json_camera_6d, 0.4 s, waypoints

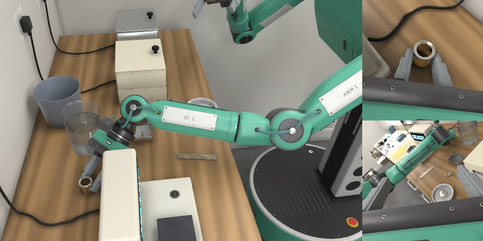R 95 -322 992, -36 78 -51, -84 -4 54, 110. L -222 151 825, -53 84 -10, -77 -43 48, 31. Camera 674, 1 -76 -65
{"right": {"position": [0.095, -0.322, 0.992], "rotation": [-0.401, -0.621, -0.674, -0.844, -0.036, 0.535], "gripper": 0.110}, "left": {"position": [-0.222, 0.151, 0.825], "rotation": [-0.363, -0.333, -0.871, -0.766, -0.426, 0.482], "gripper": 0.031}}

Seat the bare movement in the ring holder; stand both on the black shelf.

{"right": {"position": [0.083, -0.292, 0.991], "rotation": [-0.423, -0.603, -0.676, -0.801, -0.101, 0.591], "gripper": 0.098}, "left": {"position": [-0.201, 0.120, 0.824], "rotation": [-0.368, -0.336, -0.867, -0.757, -0.433, 0.490], "gripper": 0.020}}
